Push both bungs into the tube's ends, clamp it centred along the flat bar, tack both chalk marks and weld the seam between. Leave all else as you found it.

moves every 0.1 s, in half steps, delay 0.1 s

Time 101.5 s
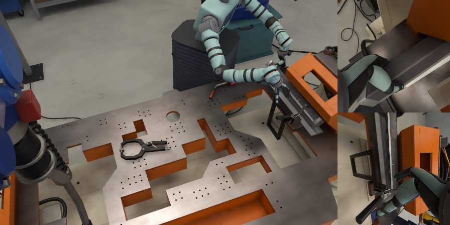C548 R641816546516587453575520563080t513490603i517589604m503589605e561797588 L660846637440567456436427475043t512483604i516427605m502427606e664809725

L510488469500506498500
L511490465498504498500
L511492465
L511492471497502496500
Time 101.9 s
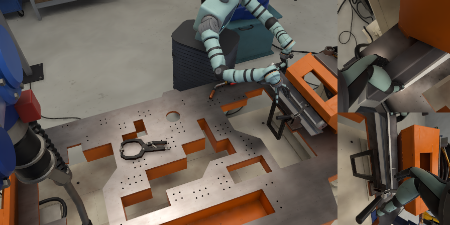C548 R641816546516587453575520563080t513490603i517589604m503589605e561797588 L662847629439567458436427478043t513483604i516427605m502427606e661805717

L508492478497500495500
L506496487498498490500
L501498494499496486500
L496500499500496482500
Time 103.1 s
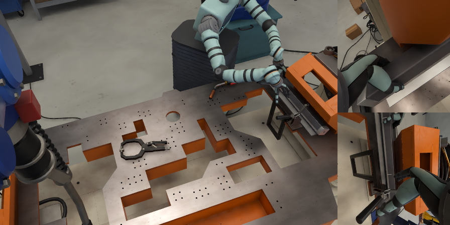C548 R641816546516587453575520563080t513490603i517589604m503589605e561797588 L661852622475590464411464471043t512483604i516428605m502427606e653803707

L488494502510500469500
L488494502508500470500
L488494502509500472500e469482467
L489494504507500474500e473476467
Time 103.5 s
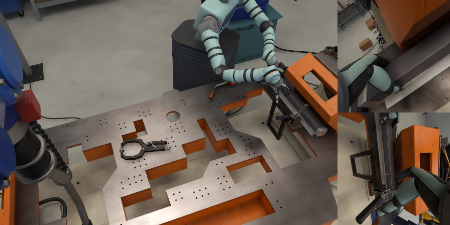C548 R641816546516587453575520563080t513490603i517589604m503589605e561797588 L659854622496595471406486469044t511485604i516429605m502428606e647802702

L491492504506500476500i501530493m502518496e475476468
L493492505505500485500t506459483e478482472
L495492505504500489500e481486477
Le482488483
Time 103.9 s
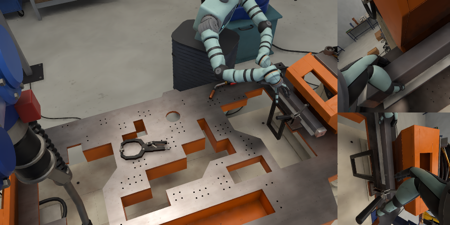C548 R641816546516587453575520563080t513490603i517589604m503589605e561797588 L658854621509596475405501469043t513485604i517429605m503428606e645798698

hold
hold
hold
hold
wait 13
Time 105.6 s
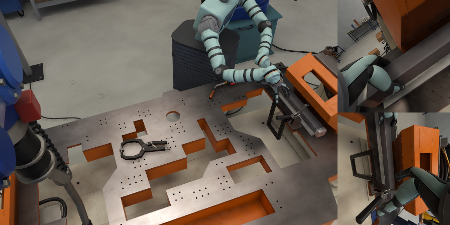C548 R641816546516587453575520563080t513490603i517589604m503589605e561797588 L658854621510596475405502469043t513484604i516429605m503428606e645798698

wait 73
Lt506460482i499531492
hold
hold
hold
hold
hold
hold
hold
hold
hold
hold
hold
hold
hold
hold
hold
hold
hold
hold
hold
hold
hold
Lt505460482
hold
hold
hold
hold
hold
hold
hold
hold
hold
hold
hold
hold
hold
hold
hold
Lt504461483
hold
hold
hold
hold
hold
hold
hold
hold
hold
hold
hold
hold
hold
hold
hold
hold
hold
hold
hold
hold
hold
hold
hold
hold
hold
hold
hold
hold
hold
hold
hold
Li502532493m500518496
hold
hold
hold
hold
hold
hold
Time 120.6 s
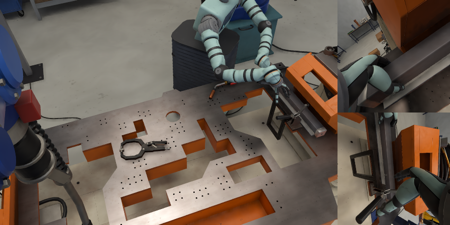C548 R641816546516587453575520563080t513490603i517589604m503589605e561797588 L658854621510596475405502469043t513484604i517429606m503428606e645798698

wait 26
Lt505460483m502518496
hold
hold
hold
hold
hold
hold
hold
hold
hold
hold
hold
hold
hold
hold
hold
hold
hold
hold
Lt506460482i499532492
hold
hold
L502494508e489494488
L504494507e491490487
L508494509e493488487
L510494510e498488488
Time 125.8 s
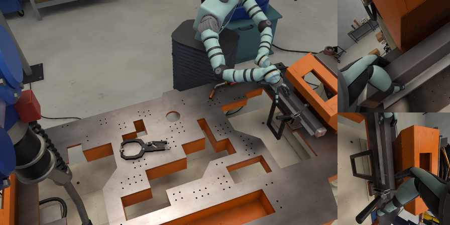C548 R641816546516587453575520563080t513490603i517589604m503589605e561796588 L658854621510596475405502469043t513485604i517429606m503429606e645797698

L510494510e498490488
L510494510e494492489
Lt505459483i500529492m501516496e492494489
hold
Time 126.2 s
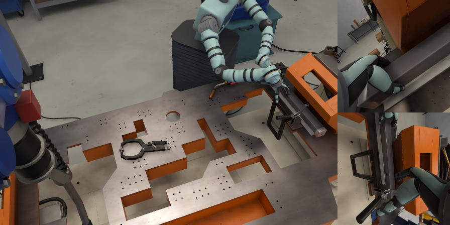C548 R641816546516587453575520563080t513490603i517589604m503589605e561796589 L659854622510596475405502469043t513486604i517431606m503430607e647795697

hold
hold
L506494509
hold
hold
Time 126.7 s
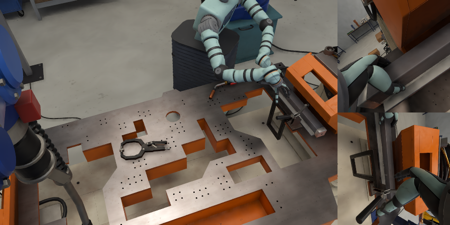C548 R641816546516587453575520563080t513490603i517589604m503589605e561796588 L659854622510596475405502469043t513486604i517431606m503430607e647795698

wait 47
L504494507
L501494506501500496500
L497494505501502496500
L495494505
L495494503502502498500t506458482
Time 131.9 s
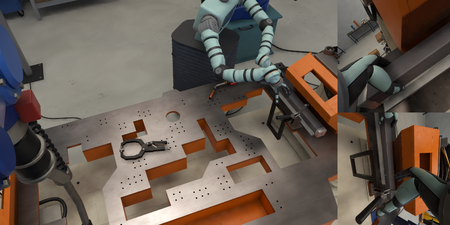C548 R641816546516587453575520563080t513490603i517589604m503589605e561796589 L659854621511596475405503470043t513486604i517430606m503430607e647795697

L493494504
L495494503501502496500
L497494505
hold
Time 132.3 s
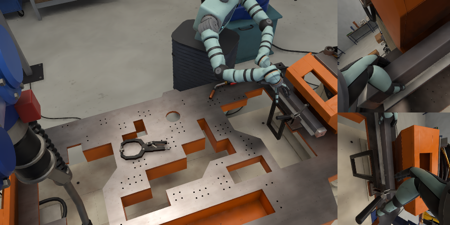C548 R641816546516587453575520563080t513490603i517589604m503589605e561796588 L658854621511596475404503471043t514485604i517430605m502430607e646795697

hold
hold
hold
hold
hold
hold
hold
hold
hold
hold
hold
hold
hold
Lt504459482
hold
hold
hold
hold
hold
hold
hold
hold
hold
hold
hold
hold
hold
hold
hold
hold
hold
Lt503459483
hold
hold
hold
hold
hold
hold
hold
hold
hold
hold
hold
hold
hold
hold
hold
hold
hold
hold
hold
hold
hold
hold
hold
hold
hold
hold
hold
hold
hold
hold
hold
hold
Lt502459483
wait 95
Lt502460483
hold
hold
hold
hold
hold
hold
hold
hold
hold
hold
hold
hold
hold
hold
hold
R496496503495498503500 Lt501463487i500527494m501515497
R495498503487494507500 L499504506t500482496i500513499m501507499
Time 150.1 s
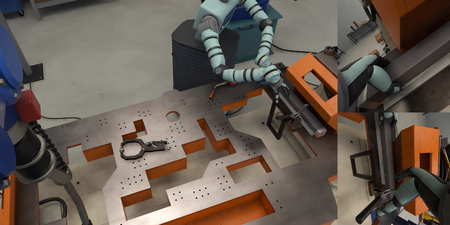C548 R641816546516586452575521563080t513490603i517589604m503589605e561796588 L658854621511596475404503471043t512485604i517429605m502429607e646795697

R490500502476488513500 L499502506t500501500i501500500m501500500
R488502502467484517500 Li501499500m500499500
R488504500461482520500 Lt500502500i500499500m500499500
R488504500459480520500 L500498508t500502500i500499500m500498500
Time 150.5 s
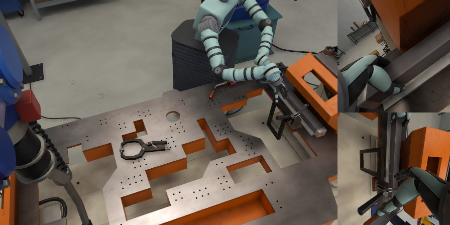C548 R639817546513576437565541563080t513490603i517589604m503589605e559797588 L658855621511596475404504471048t512488604i517427605m502427607e645795697

R486504501458480523500 Lt500503500i500497500m500496500
R486504501458480523500 L498494511500500500500t500513500i500491500m500492499
R486504501458480523500 L497484515t500515500i501489500m501489499
R484506501458480523500 L494474520t500511500i501491500m501493499e505526515
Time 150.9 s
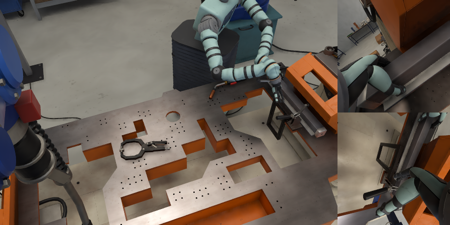C548 R636818544513555417547570554080t513490603i517589604m503589605e556798588 L658854622511596476404504471062t512495604i517421606m502422606e647795698

R484504501457478521500 L491460526t500504500i501498500m501498499e497558527
R485506499457478521500 L488452533500500500500i500502500m500502499e488568531
R485504497458480523500 L487452537500504500500i500503500e484558530
R484506499458480523500 L482458540500508502500i500501499e485548529
